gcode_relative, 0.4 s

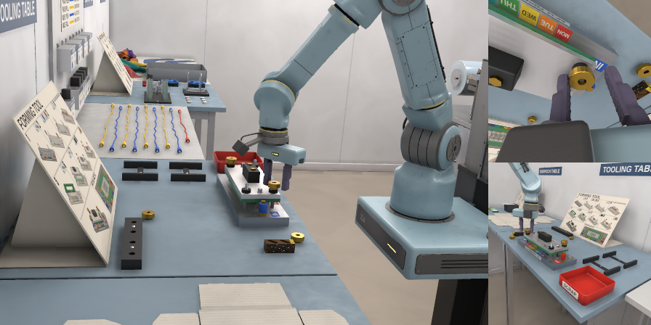R 457 42 88, 0 0 -100, -67 74 0, 38. Base. Camera 748 1255 480, -18 -94 -27, -98 17 7

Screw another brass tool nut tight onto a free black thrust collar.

G91 G1 X0.3 Y1.7 Z17.5 A0.0 B0.0 C2.5 S38.2
